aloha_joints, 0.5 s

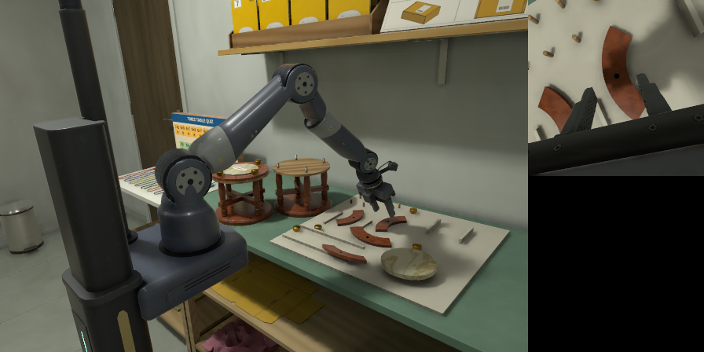R joints 17 65 67 9 21 -15, 688 -176 66, 46 -8 -88, -17 -99 0, 54. Torso joints 574. Base. Camera -372 -746 583, 65 70 -31, 72 -69 -7
[0.294, 1.133, 1.166, 0.165, 0.363, -0.261, 0.49, 0.574, 0.000, 0.000, 0.000]

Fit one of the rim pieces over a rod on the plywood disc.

[0.289, 1.224, 1.076, 0.160, 0.364, -0.251, 0.49, 0.574, 0.000, 0.000, 0.000]
